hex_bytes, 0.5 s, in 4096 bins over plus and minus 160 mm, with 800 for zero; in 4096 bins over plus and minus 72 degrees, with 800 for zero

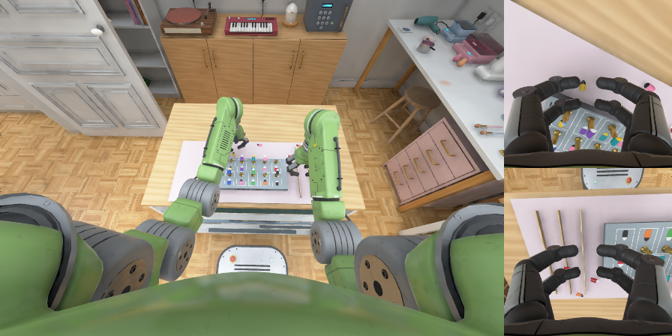R 195 632 332, 0 100 -8, -100 0 2, 23, tips 19 -20 131, 18 19 130, -18 20 130, -18 -20 130. L -85 689 496, -3 99 11, 92 -1 39, 20, tips 18 18 130, 18 -18 130, -18 -18 130, -18 18 130. Base. Camera 743, 0 88 48, 100 0 0

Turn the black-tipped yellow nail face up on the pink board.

8058057FD800800800D0F8008008008008008008008008008008008008407BF8867F98018AED7D800800800800800800800800800800800800800800800
